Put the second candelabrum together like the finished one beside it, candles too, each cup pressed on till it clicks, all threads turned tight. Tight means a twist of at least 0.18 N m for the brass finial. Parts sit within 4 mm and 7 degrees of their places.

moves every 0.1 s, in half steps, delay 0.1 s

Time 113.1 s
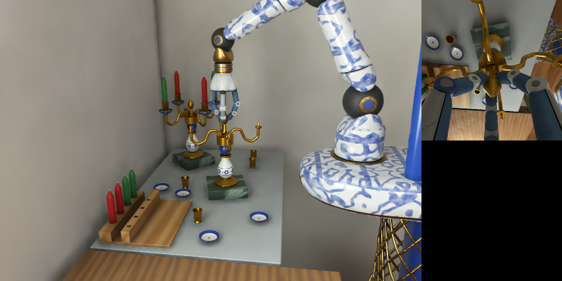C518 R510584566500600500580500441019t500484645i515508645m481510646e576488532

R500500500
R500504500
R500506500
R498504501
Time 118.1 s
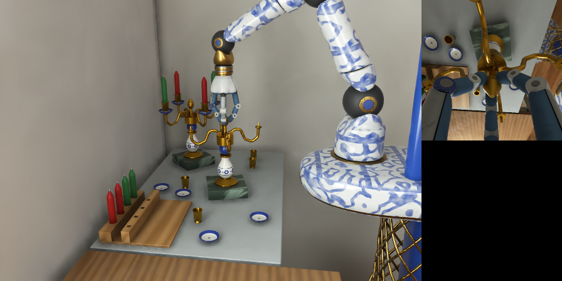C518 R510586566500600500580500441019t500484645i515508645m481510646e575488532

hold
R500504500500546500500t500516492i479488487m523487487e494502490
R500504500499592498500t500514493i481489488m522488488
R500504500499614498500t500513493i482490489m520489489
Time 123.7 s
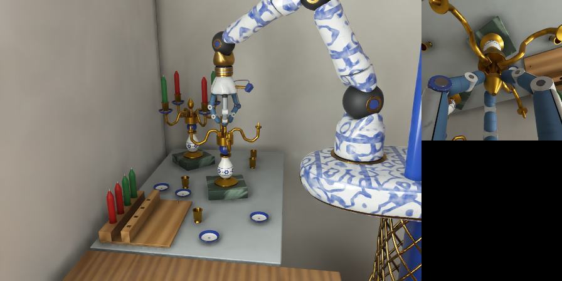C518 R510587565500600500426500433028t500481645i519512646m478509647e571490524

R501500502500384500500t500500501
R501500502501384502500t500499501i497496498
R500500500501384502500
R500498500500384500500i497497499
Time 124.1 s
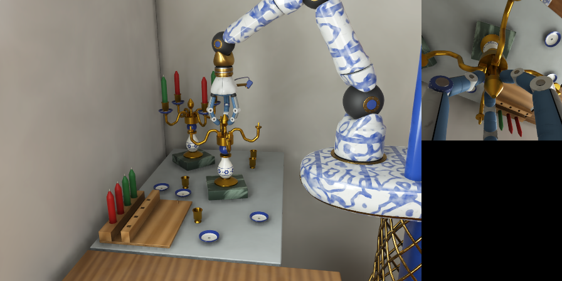C518 R510587565500600500501500400027t500480645i518511645m478509647e574489529

R500498500500384500500i496497499e503498510
R498500501498386501500t500499500
R500500500499392503500
R499500503501430502500
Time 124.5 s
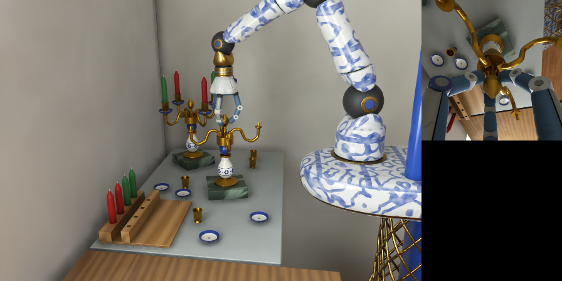C518 R510587566500600499573499432026t500479646i516509645m478509647e575488532

R500500500i498499499
R499500498500496500500
hold
Ri499500499
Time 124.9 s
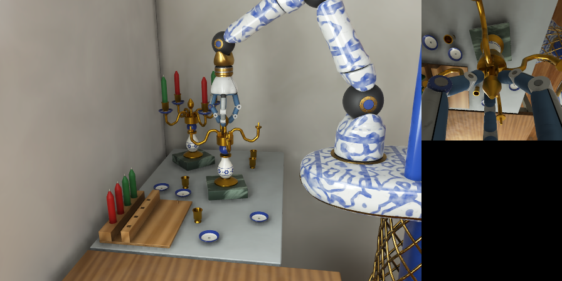C518 R510587566500600500581500441026t500479646i517509645m478509647e575488532

Rt500500501i502502501m505501499
Rt500503501i503502502m507500500
Ri503502502
Rt500504500m501501499
Rt500505500m500501499
Rt500503499i496498499m507497498
Rt500506497i490494496m514493495
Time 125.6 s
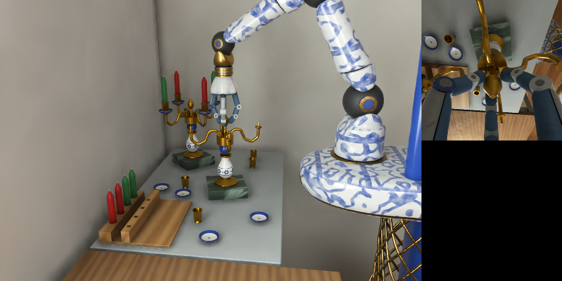C518 R510587565500600500581500441025t500483647i520511647m480511647e575488532

Rt500510494i485491492m519490491
R503500501500508500500t500512494i485492492m520490490
R501500502500546500500
R501500502499588498500i486494493
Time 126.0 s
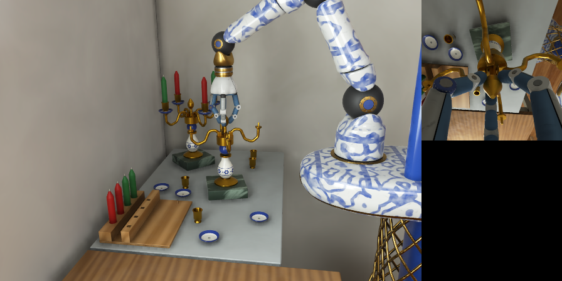C518 R510587565500600500577500437021t500483646i517509645m482509647e575488532

R501500502499612498500m518490490
R501500502499616498500
R500500500501616497500e490504478
R500500500501616497500
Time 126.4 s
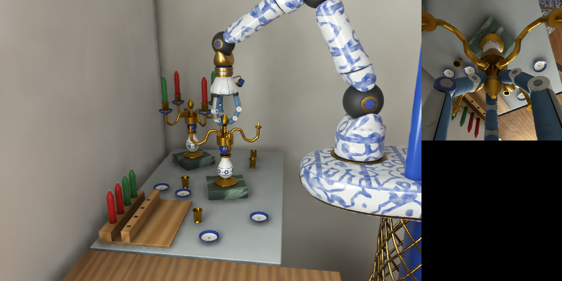C518 R510587566500600499510499401021t500484646i517509646m483510647e573489529

R500498500500616500500
R498500501500616500500i484495493m517489491
R498500501499616498500e487506478
R498500501499616498500
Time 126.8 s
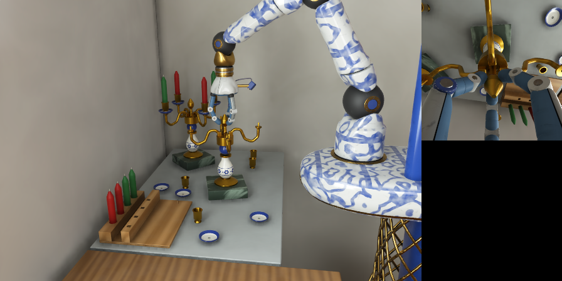C518 R510587565500600500433500426021t500484646i518509646m484510647e572489525

R497500502500616500500i483495492m516488491
R497500502500616500500
R497500502499616498500e482512473
R498500504499616498500i482497492m515489491
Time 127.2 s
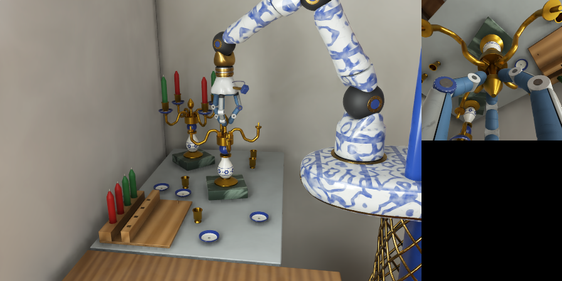C518 R511587565500600500400500500021t500483646i518508646m484509646e569491520

R496500505502616499500
R496500505500616500500
R497500506500616500500e476520467
R497500506500616500500
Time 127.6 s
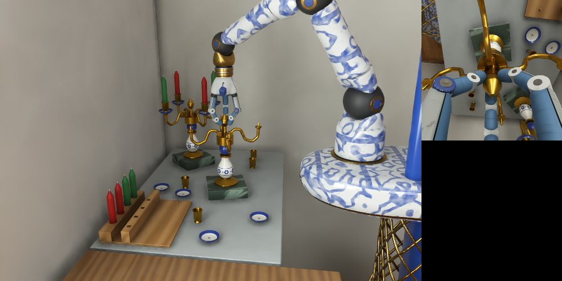C518 R510587565500600499433501574021t500482646i518508646m483508646e566494514

R499500505502616499500
R500500507500618500500i484499493m516491492e473526465
R500500507499618498500
R500500507499616498500
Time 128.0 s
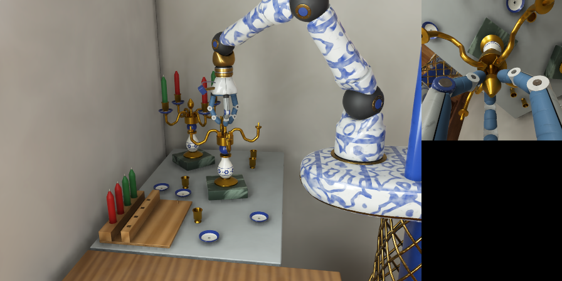C518 R510587565500600499510501600021t500482647i516508645m482507647e560499507

R501500506502616499500e470536464
R501500506502616499500
R501500506502616499500t500514493i488495494m519493491
R501500506499616498500e469542472
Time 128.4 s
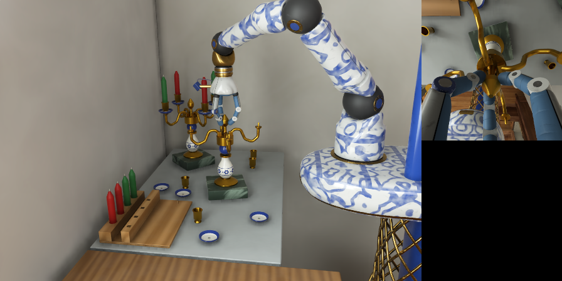C518 R510587565500600500580500560021t500482647i514511645m481506647e555506500

R501500506499616498500i490493495
R501500506499610498500
R500500504500570500500
Ri490491494m519493490
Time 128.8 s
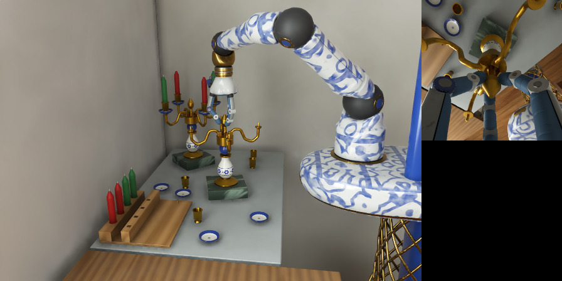C518 R510587565500600499599500485021t500483646i514511645m481507647e550513495

hold
hold
Rt500507497i495495497m510496496
R500502504500492500500t500499500i499500500m500500501
R500502504500452500500i501500500m499500500e507488508
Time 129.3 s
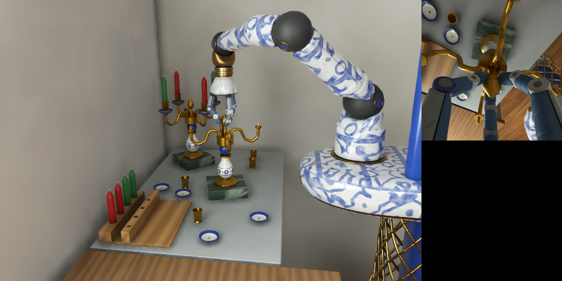C518 R510587565500600499598500481022t500483646i515511645m481508647e550513495

R502502503500410500500t500498500i502500500m499501500
R502502503501388502500t500498500i502501500m500502499
R503500501501384502500t500498500i503502500m500502499
R502500499501384502500t500498499i501501500e527464526
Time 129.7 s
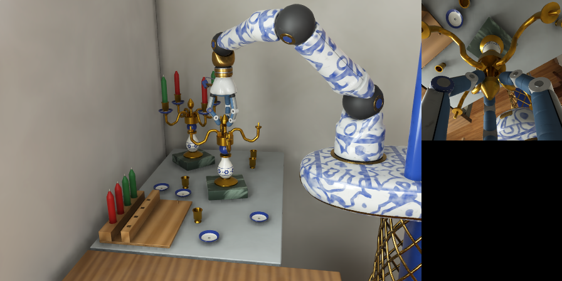C518 R510587566500600499591500542027t500479647i516512645m478509648e555506500

R500500500500384500500t500499499m499501500
R500498500500384500500m499500500
R500498500501384502500
R502498499501386502500
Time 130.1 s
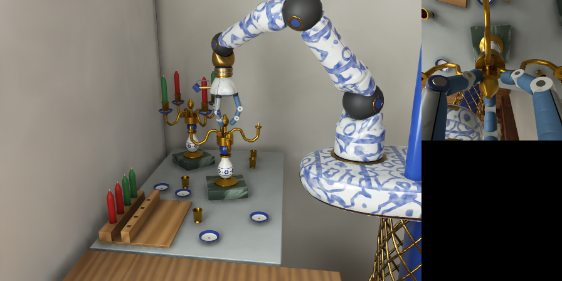C518 R510587566501600500529500596030t500477646i517513645m477510647e560499507

R500498500501384502500e524476533
R500498500501384502500
R500500500500386500500t500502500
R501500502500384500500
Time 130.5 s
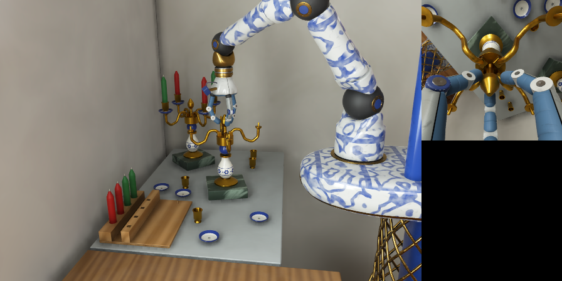C518 R510587565500600500449500586030t500477646i517513645m477510647e565494514

R501500502500384500500t500501500
R500498500501386502500e515488526
R499498498498386501500
R500500500500384500500
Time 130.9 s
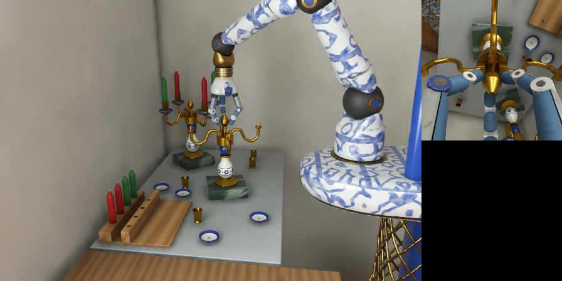C518 R510587566500600500402500520030t500478646i517514645m477510647e569491520

R501500502501384502500
R502500499501384502500
R502498499500384500500i499498500e508494518
R501498502500384500500
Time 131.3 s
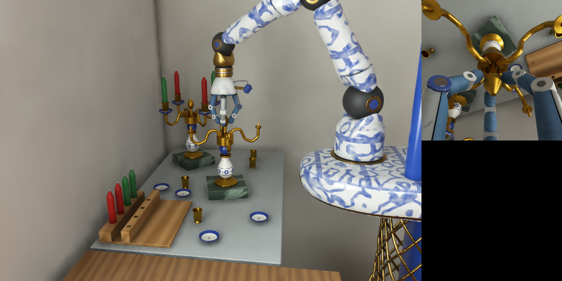C518 R510587565500600500420500440030t500478646i518514646m477510647e572489525

R500500500500384500500i499497499
R500500500501386502500i498497499
R500500500501384502500
R500498500500384500500
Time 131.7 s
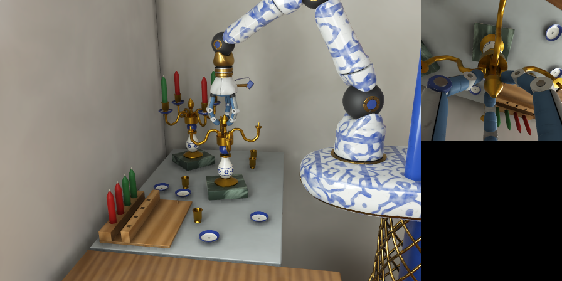C518 R510587565500600500490500401030t500478646i518513646m477510647e574488529

R501498502500384500500e504500511
R498500501498386501500
R500500500499392503500
R500500500501430502500i499500499
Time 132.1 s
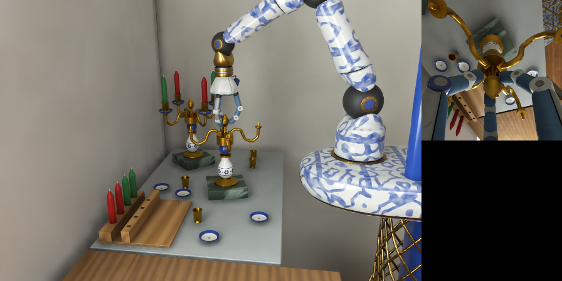C518 R510587565501600499567499425029t500478646i517512645m477510647e575488532

hold
R499500498500496500500t500499500i501501501m500501500
Ri502501501
Ri502501501
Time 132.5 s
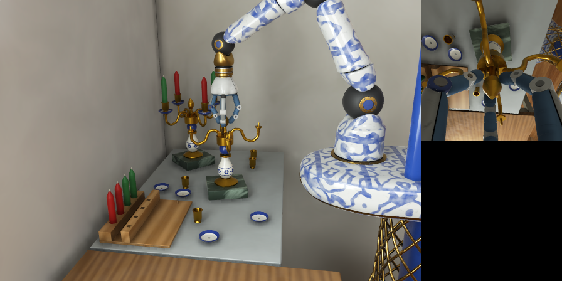C518 R510587565500600500581500441030t500477646i517512646m477511647e575488532

Rt500502500i501498501m505500499
Rt500504500i499497501m507498499
Ri498497501
Rt500504500i496497500m501500499
Rt500504501i499500500
